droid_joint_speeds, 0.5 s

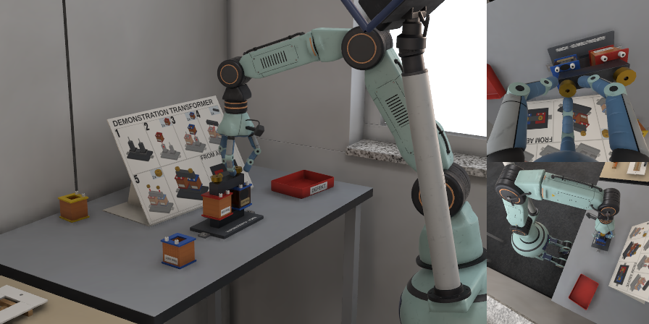R joints -5 13 85 -1 70 -36, 495 39 146, 0 0 -100, 76 65 0, 36, tips 0 -26 146, 23 13 147, -22 13 146. Torso joints 110. Base. Camera -474 1721 717, 47 -84 -28, -87 -49 -1

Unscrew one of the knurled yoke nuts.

[0.00, 0.00, 0.00, 0.00, 0.00, 2.22, 0.74, 0.000, 0.000, 0.000, 0.000, 0.000, 0.000, 0.000, 0.000, 0.000, 0.000, 0.000, 0.000, 0.000]
